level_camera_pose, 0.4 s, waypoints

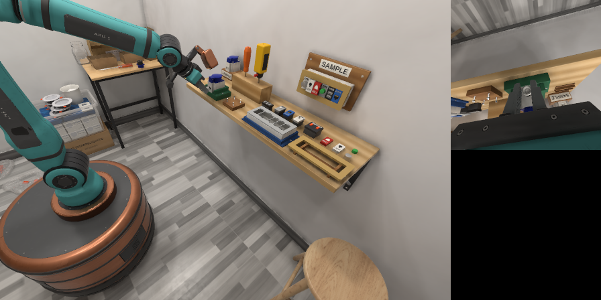R -80 397 832, 48 79 38, -62 0 78, 19. Base. Camera 1290, 2 67 74, 100 -4 0
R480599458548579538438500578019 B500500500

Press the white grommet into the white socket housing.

R480599458548579538438500578000
